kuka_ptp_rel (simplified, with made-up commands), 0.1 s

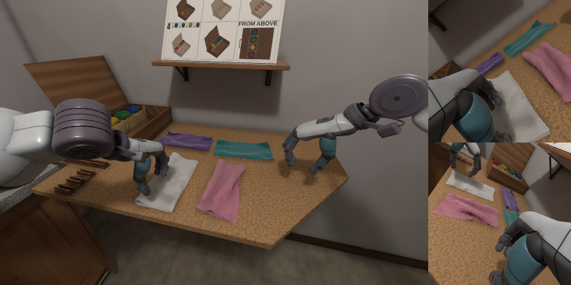R joints 110 59 -66 113 95 -68 -9, 684 -177 1007, 1 0 -100, 49 87 1, 40, tips 21 28 153, 30 88 155, 6 88 154. L joints 111 74 -72 139 60 -79 61, 584 253 968, 1 2 -100, -100 9 -1, 60, tips 21 -18 153, 30 -98 154, 6 -98 154. Torso joints 354. Base. Head 10 32. Camera 247 15 1326, 84 14 -52, 17 -99 0

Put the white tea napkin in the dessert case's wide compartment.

R: PTP_REL {A1 0.01, A2 0.13, A3 0.06, A4 0.07, A5 0.08, A6 -0.04, A7 -0.06}
L: PTP_REL {A1 -0.75, A2 0.07, A3 -0.32, A4 0.23, A5 -1.01, A6 0.42, A7 0.37}
L: GRIP(59.9)
